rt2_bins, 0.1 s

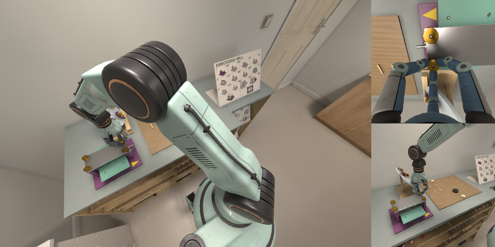R 446 332 126, 0 0 -100, 49 87 0, 19, tips 0 -18 146, 16 7 146, -14 9 146. Base. Camera 33 176 691, 50 -27 -82, -47 -88 0

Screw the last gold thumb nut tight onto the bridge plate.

0 128 128 128 128 128 86 248 128 128 128 128 128 128 128 128 128 128 128 128
